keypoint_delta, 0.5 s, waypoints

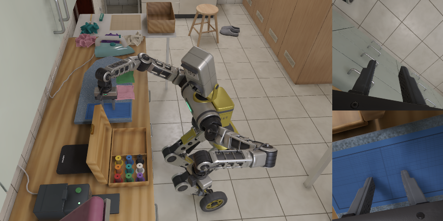R -283 1037 1066, 1 100 -6, -100 0 -8, 46. L 157 1064 606, 0 100 0, 53 0 -85, 40. Base. Camera 1128, 2 70 71, 100 -3 0

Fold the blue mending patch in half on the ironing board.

R501504500499500499499500499 L500500500 B500500500
